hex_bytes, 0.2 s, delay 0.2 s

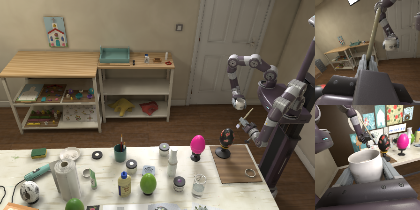R 722 1210 1665, -8 3 -100, -100 -1 8, 73. L 663 1156 1422, -33 -4 94, 84 43 31, 10. Base. Camera 1407, 3 59 80, 100 -5 0

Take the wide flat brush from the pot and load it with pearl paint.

8007FF80480080080053D79A7DF76F82B7BB84CFFF800800800
